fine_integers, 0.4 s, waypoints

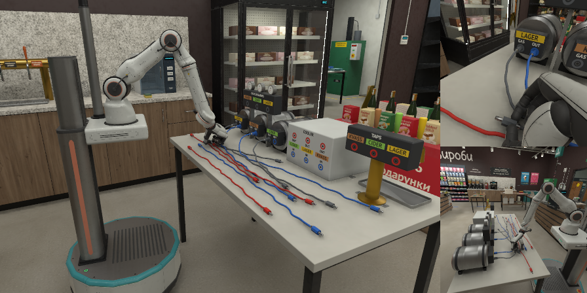R 566 94 800, -16 45 -88, 94 35 1, 0, tips 26 49 153, 26 79 155, 9 61 100, -14 57 89, -30 56 81. Base. Camera 120 -1594 1362, 27 91 -32, 96 -29 -1
56643,9428,80026,-15365,-22262,-4077,0,2593,4897,15314,2609,7924,15532,920,6110,10005,-1405,5684,8939,-2951,5613,8062,0,0,0

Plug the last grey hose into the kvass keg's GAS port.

56376,9518,79564,-15333,-22050,-4121,4,2897,7711,13827,3208,5283,13832,927,6133,9278,-1397,5821,8300,-2952,5763,7525,3,8,0
